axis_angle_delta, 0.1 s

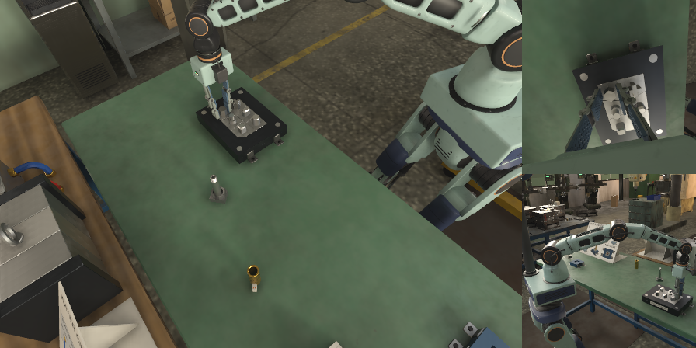R 617 -339 63, 0 1 -100, -95 -30 0, 32. Base. Camera 721 389 736, -16 -55 -82, -93 35 -6

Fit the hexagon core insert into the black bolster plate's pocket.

position: -0.1 0.0 0.0; gripper: 3.6
